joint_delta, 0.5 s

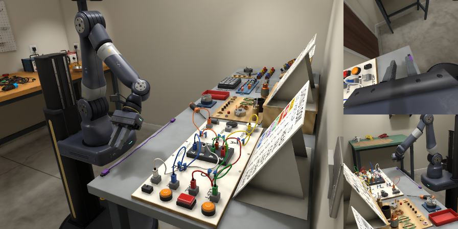R joints 7 17 114 -59 61 -57, 364 -208 103, -3 -75 -66, -100 7 -4, 27. Torso joints 440. Base. Camera 924 -781 511, -46 81 -37, 88 48 -6

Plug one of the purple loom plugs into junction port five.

R507582593337455679500 B500500500
